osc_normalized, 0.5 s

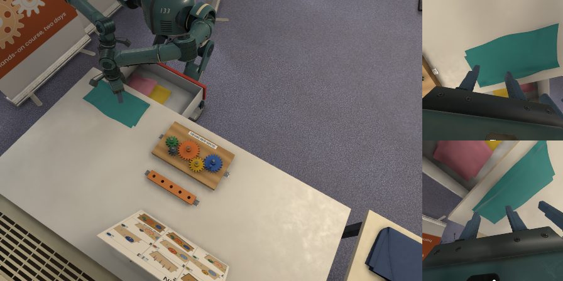R 442 -39 925, 29 4 -96, 45 88 17, 56. L 540 86 924, 13 1 -99, -47 -88 -7, 56. Base. Camera 947 762 1955, -39 -18 -90, -53 85 6

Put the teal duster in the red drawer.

[0.075, 0.243, -0.033, -0.156, 0.077, 0.493, -0.03, 0.151, -0.226, -0.040, -0.060, 0.121, 0.514, -0.02, 0.000, 0.000, 0.000]
